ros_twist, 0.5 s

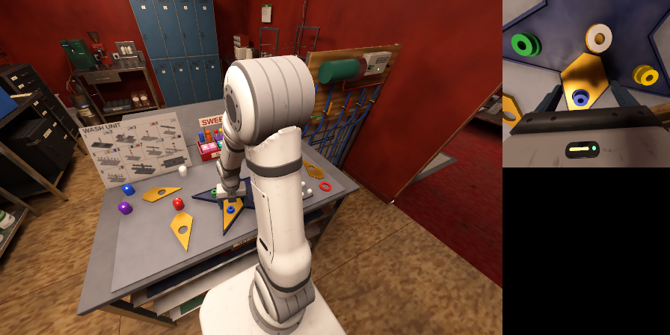R 411 -3 922, 0 0 -100, -31 -95 0, 94. Base. Camera -2 113 1529, 66 -32 -68, -44 -90 0

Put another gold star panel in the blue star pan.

twist: {linear: {x: 0.011, y: 0.138, z: 0.067}, angular: {x: 0.00, y: 0.00, z: -0.02}}
gripper: {position: 0.098}
cmd_vel: {linear: {x: 0.000, y: 0.000}, angular: {z: 0.000}}
